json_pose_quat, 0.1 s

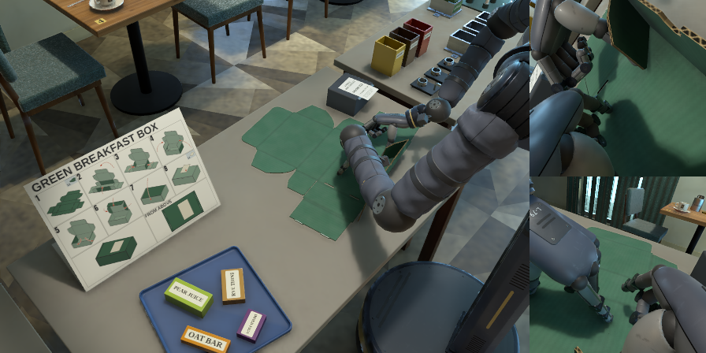R 412 -98 34, 23 47 -85, 97 0 26, 66, tips 15 -7 123, 15 106 124, 6 44 74, -10 40 66, -22 39 60. L 439 -23 11, 28 -1 -96, 0 100 -1, 76, tips 15 15 122, 15 -108 123, 6 -44 75, -10 -40 66, -22 -39 60. Base. Camera 39 1020 1071, 39 -57 -72, -82 -57 0
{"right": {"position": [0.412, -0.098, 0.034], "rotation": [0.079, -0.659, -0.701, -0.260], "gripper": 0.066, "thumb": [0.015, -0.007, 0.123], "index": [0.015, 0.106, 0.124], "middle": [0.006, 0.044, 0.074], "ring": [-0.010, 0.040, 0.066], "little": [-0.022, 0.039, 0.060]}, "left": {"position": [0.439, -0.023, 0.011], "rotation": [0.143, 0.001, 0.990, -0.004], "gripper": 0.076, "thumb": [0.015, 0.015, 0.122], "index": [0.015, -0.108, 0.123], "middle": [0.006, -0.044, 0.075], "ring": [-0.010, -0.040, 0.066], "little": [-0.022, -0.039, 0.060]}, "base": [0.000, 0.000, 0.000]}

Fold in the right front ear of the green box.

{"right": {"position": [0.431, -0.126, 0.033], "rotation": [0.080, -0.660, -0.701, -0.259], "gripper": 0.067, "thumb": [0.016, -0.007, 0.123], "index": [0.016, 0.106, 0.124], "middle": [0.006, 0.044, 0.075], "little": [-0.021, 0.039, 0.060]}, "left": {"position": [0.435, -0.018, -0.014], "rotation": [0.129, 0.005, 0.992, -0.002], "gripper": 0.061, "thumb": [0.026, -0.016, 0.128], "index": [0.020, -0.091, 0.128], "little": [-0.021, -0.039, 0.060]}}
